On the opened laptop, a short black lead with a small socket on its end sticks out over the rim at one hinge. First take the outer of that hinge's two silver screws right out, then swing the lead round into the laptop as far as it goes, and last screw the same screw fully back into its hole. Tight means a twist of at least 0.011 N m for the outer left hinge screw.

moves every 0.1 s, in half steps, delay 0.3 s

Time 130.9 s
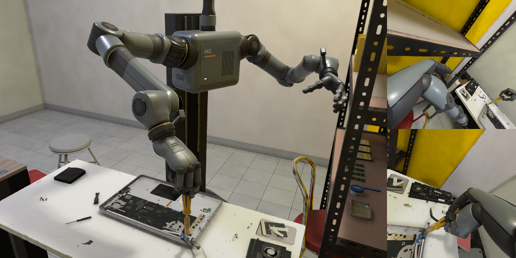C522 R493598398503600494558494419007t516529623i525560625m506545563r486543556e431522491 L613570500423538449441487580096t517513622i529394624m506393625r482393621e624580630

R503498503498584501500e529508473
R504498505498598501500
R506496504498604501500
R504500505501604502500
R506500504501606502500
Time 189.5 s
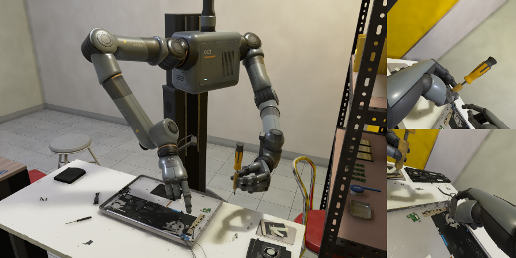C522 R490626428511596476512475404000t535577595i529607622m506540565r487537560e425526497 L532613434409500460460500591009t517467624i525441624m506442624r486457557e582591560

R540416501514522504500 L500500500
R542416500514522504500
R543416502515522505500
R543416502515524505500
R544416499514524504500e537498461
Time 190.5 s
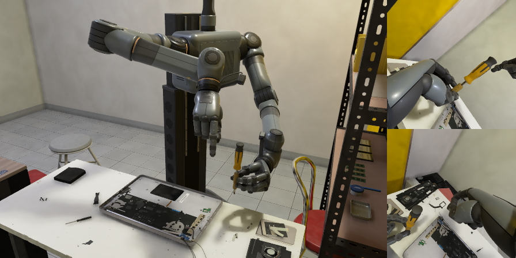C522 R511578429501600497475497403000t535577595i529610621m506540565r487537560e433520491 L532613434409500459459500591009t517467624i525441624m506442624r486457557e581590560

R506488498
R502496499
hold
hold
Rt500498502
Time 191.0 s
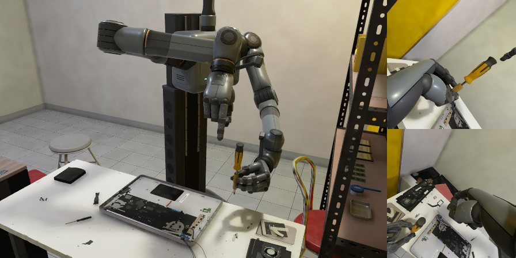C522 R517568429500600503466503406000t535577595i529610621m506540565r487537560e440520485 L532613434409500459459500591009t517467624i525441624m506442624r486457557e581590560

Rt499484516i500499501m500500502
Rt494457529i500497502m500501505r500501502
Rt489432526i500496502m500502507r500502504
Rt485430511i500496502m500501506r500502506
Rt487451499m500502505
Rt492475496r500501503
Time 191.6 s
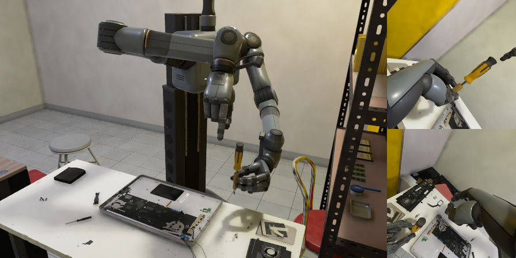C522 R517568429500600503466503406000t535568605i529610621m506540566r487537560e440520485 L532613434409500459459500591009t517467624i525441624m506442624r486457557e581590560

Rm500502502
hold
hold
R506500500t499508501i499493501
R513502502t500514501i499487501
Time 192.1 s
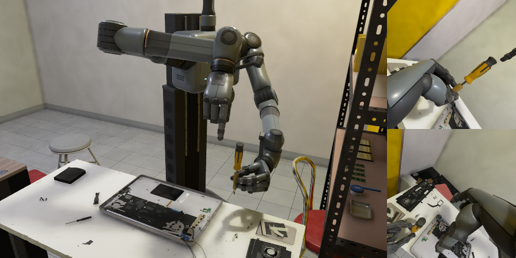C522 R517568429500600503466503406068t518489623i529605624m506543574r487540566e440520485 L532613434409500459459500591009t517467624i525441624m506442624r486457557e581590560

R523506500497502499500t500516501i499485501
R534510499496502499500t500513500i499487500
R537514497t500513500i499488500
R536516500498500501500t500506500i499489500
R528518501498500501500t500511500i499491500m500500499r500500499
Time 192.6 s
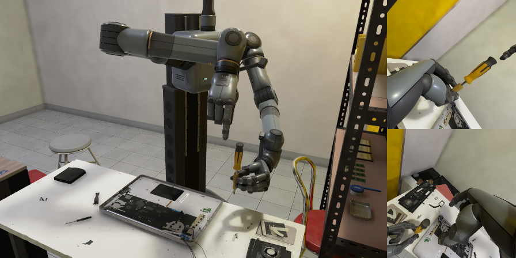C522 R520569429500600502465502406048t517503623i527590625m506544575r487540567e442521484 L532613434409500459459500591009t517467624i525441624m506442624r486457557e581590560

R520522502498500501500t500501500i500499500m500499500r500501500
R511524502t500502500i500499500m500500501r500500501
R503524503t500502500i500494499m500500501r500500501
R499526503t501517498i498480496m500500497r500500498
R499526503t500502500i500498500m500500499r500500499
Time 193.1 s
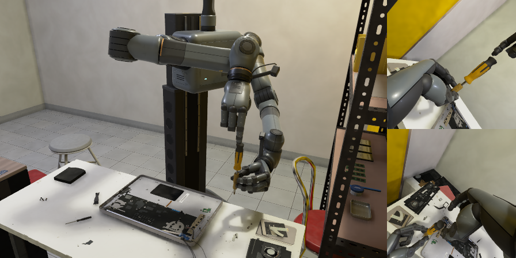C522 R528574428499600500465500406030t517515624i526578625m506544575r487541566e449524479 L532613434409500459459500591009t517467624i525441624m506442624r486457557e581590560

R501522504t500496500i501508501m500500501
R501518504r500500501
R501512502m500500501
R500508500
hold
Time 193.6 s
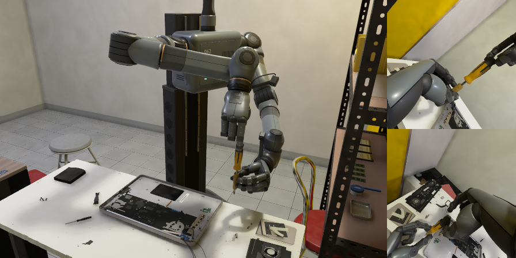C522 R528581429499600500465500406024t517518623i526574625m506544575r487540566e450526478 L532613434409500459459500591009t517467624i525441624m506443624r486457557e581590560

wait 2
R501502502t500505500i500496500
R501504504499500503500
R504508505499500504500t500505500i500496500
R506508506499500504500t500504500i500496500
R504508505499500504500t500499500i500501500
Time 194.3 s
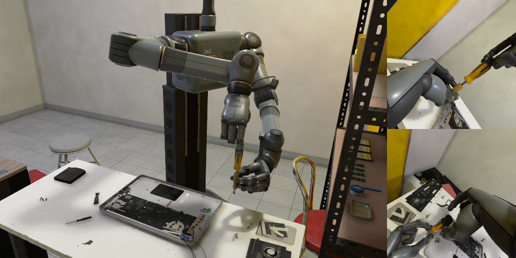C522 R528583429499600500465500406026t517517623i526576625m506544575r487540567e450527478 L532613434409500459459500591009t517467624i525441624m506443624r486457557e581590560

R501506504t500509498i499491498m500500498r500500499
Rt500501500i500499500m500500499r500499500
R501500502t500508499i499492499r500500499
Rt502519495i499482494m500500498r500500497
Rt500501500i500499500m500500501r500500501
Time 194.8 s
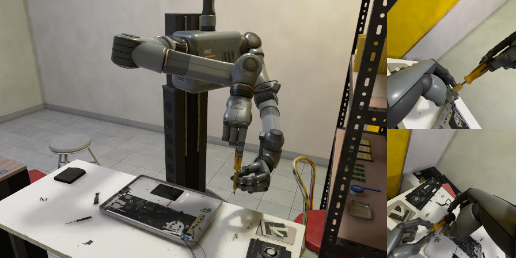C522 R529585430495600500465498406018t517523623i526570624m506544575r487540566e452528477 L532613434409500459459500591009t517467624i525441624m506443624r486457557e581590560

hold
Rt501504500i500496500m500500499r500501500
Rt501512497i499487496m500500497r500500497
Rt501515496i499485495r500500497
Rt502515496i499485495m500500497r500500497
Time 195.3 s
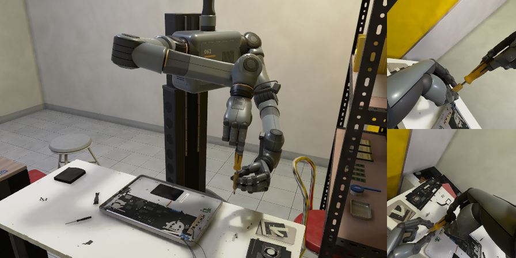C522 R529585430495600500465498406010t517528622i525565624m506544574r487540566e452529477 L532613434409500459459500591009t517467624i525441624m506443624r486457557e581590560

Rt502515496m500500497r500500497
Rm500500497r500500497
Rm500500497r500500497
Rm500500497r500500497
hold
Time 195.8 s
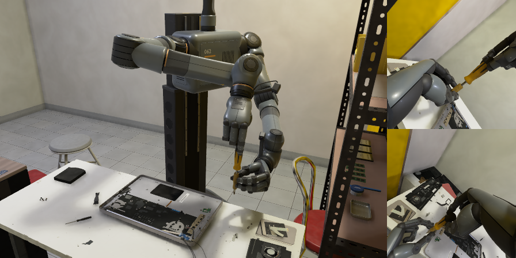C522 R529585430495600500465498406006t516530622i525562624m506544570r487540563e452529477 L532613434409500459459500591009t517467624i525441624m506443624r486457557e581590560

Rt503515496m500500497r500501498
hold
hold
Rm500501499r500501499 Lt500491498i500502500m500505498
Lt500501500i500501500m500501500
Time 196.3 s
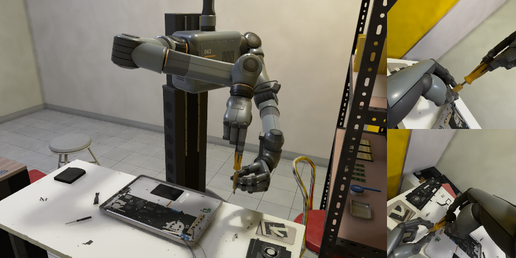C522 R529585430495600500465498406006t516531623i525562624m506544566r487541558e452529477 L532613434409500459459500591008t517467624i525441624m506443624r486457557e581590560

Li500499500m500499500
Lt500501500i500498500m500498500
Lt500501500i500497500m500497500
Lt500502500i500497500m500497500
Lt500508499i501491500m500492500r500501504
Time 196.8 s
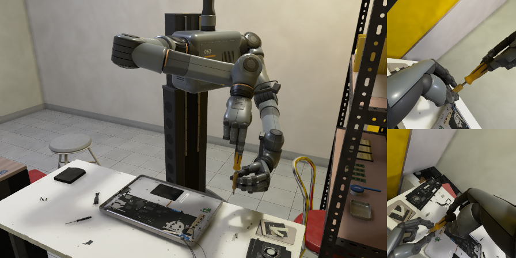C522 R529585430495600500465498406006t516531623i525562624m506545563r487542557e452529477 L532613434409500459459500591011t516469625i525441624m506442624r486457557e581590560

Lt500512499i501486500m500487500r500501505
Rt505514496r500501500 Lm500488500r500501505
Li500495500r500501505
Lr500501504
Lr500501504
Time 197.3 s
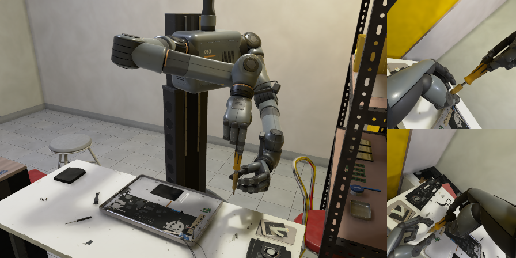C522 R529585430495600500465498406006t515531623i525562624m506545563r487542556e452529477 L532613434409500459459500591028t516476624i526430624m506433624r487458560e581590560

hold
hold
hold
hold
L503500501
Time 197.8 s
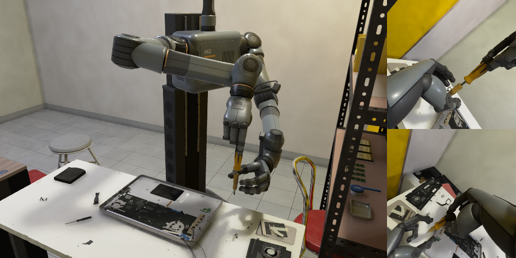C522 R529585430495600500465498406006t516531623i525562624m506545563r486543556e452529477 L532613434409500459459500591040t516482623i526425624m506425624r487460567e581590560

L505500502
L510498505e516498503
L516498509e524498507
L521500512500498500500e526502512
L528500513500496500500
L534500518500490500500
L535500521498484501500
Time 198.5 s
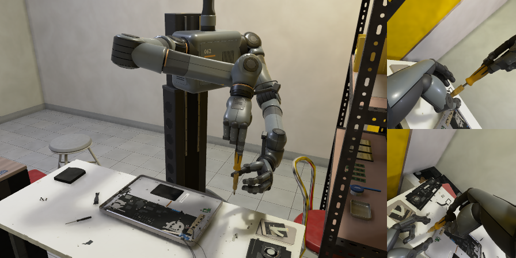C522 R529585430495600500465498406006t516531623i525562624m506545563r486543556e452528477 L535613436409500459459500591040t516482623i526425624m506425624r487460567e584590561

R501498502498498501500 L533502522498476501500
R501498502498494501500 L530506523500468500500
R498500501500486500500 L524510525500466500500
R498500501500480500500 L519512525498464501500
R499500503499474498500e475488513 L514514523498464501500
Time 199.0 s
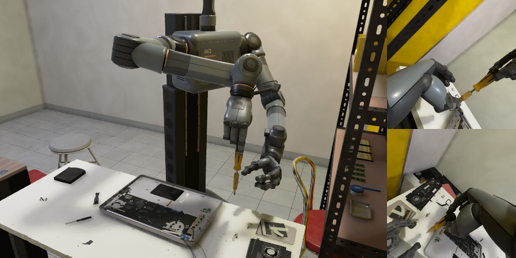C522 R529585430495600499465498406006t516531623i525562624m506545563r486543556e452528477 L543614440415500448448500585040t516482623i526425624m506425624r487460567e591594570

R499500504499468498500 L512512521500464500500
R498500505499464498500 L511512519500466500500
R495502504499464498500 L512512517498470501500
R496502501499464498500 L509508514498476501500
R497502503500464500500 L507504508500482500500
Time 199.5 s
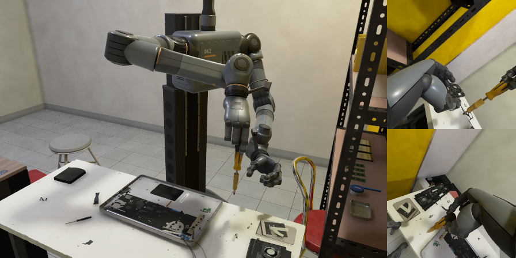C522 R529585431496600498489497401006t517531623i525562624m506545563r486543556e447526480 L550617446440500420420500560040t516482623i526425624m506425624r487460567e585604582

R497502503499464498500 L504502505500490500500
R495504504499464498500
R493506505499464498500
R493506505499464498500
R492508503499464498500
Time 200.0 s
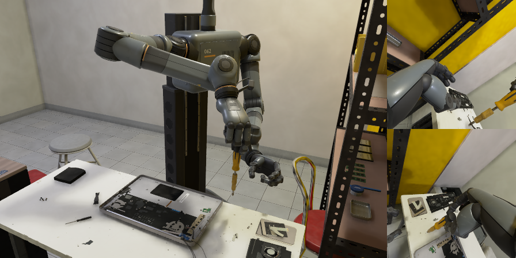C522 R528586431498600496524496403006t517531623i525562624m506545563r486543556e438524485 L553619448454500411411500546040t516482623i526425624m506425624r487460567e574608587

R492508503499464498500
R492508503501464497500
R492510503502464499500
R491510503500464500500t505515495
R491510503499464498500
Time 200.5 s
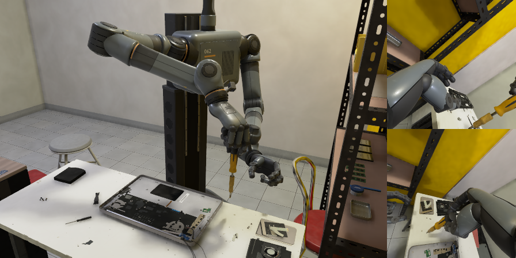C522 R527588432500600494553495415006t517531623i525562624m506545563r486543556e432521491 L553619448454500411411500546040t516482623i526425624m506425624r487460567e574608587

R491510503499464498500 L500500500
R491512503499464498500
R490514501499464498500
R490516501500464500500
R490516501498466501500
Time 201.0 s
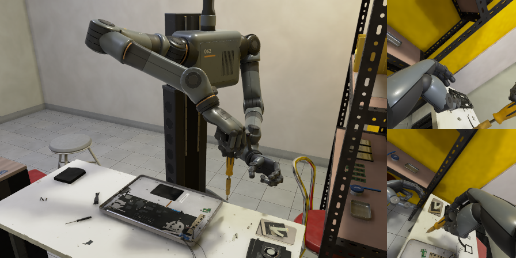C522 R524591433503600495581495441006t518531623i525562624m506545563r486543556e429520494 L553619448454500411411500546040t516482623i526425624m506425624r487460567e574608587

R490514501497470499500
R492512503499476498500
R495508504500484500500
R497506503500492500500
hold
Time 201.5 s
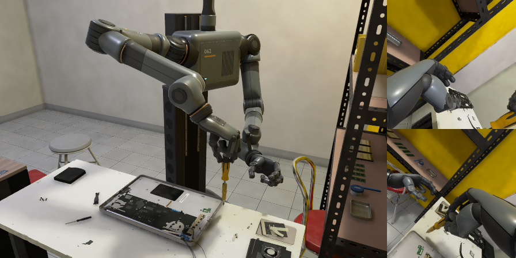C522 R521596433506600495595493468006t518531623i525562624m506545563r486543556e430520494 L553619448454500411411500546040t516482623i526425624m506425624r487460567e574608587

hold
hold
hold
hold
R500500500 L498502501
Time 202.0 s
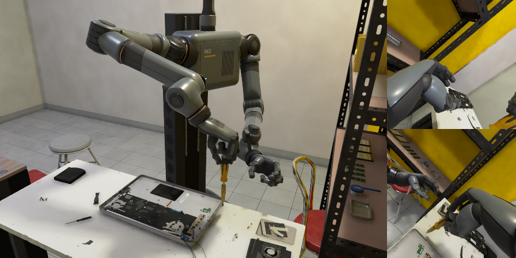C522 R521597433506600496596493473006t518531623i525562624m506545563r486543556e430520493 L553619448454500411411500546040t516482623i526425624m506425624r487460567e574608587

R498502501 L496502501503502501500
R498506501 L494504500503506503500
R498508501t503515496 L492506501506508504500
R496510501 L490510501508510504500
R497512503 L489510500506512504500
R497510503 L489510500506510504500
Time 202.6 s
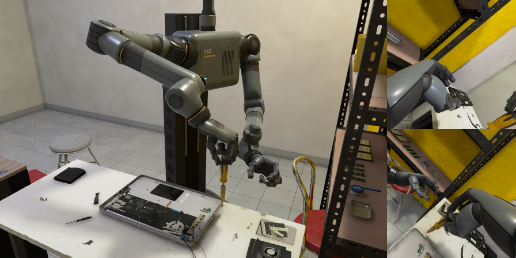C522 R521598434506600496596493473006t518531623i525562624m506545563r486543556e430520493 L551620448451501413413498549040t516482623i526425624m506425624r487460567e575608587

R496508501 L492508501506508504500
R496504501 L494504500505506502500
R497502503 L496504501503504501500
hold
R500500500
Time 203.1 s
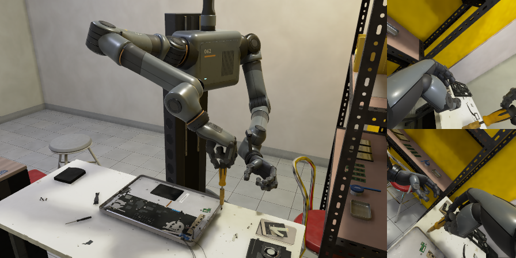C522 R520600434506600496596493473006t517531623i525562624m506545563r486543556e430521493 L549622448444503417417492555040t516482623i526425624m506425624r487460567e581606585

hold
hold
hold
hold
R499498503
hold
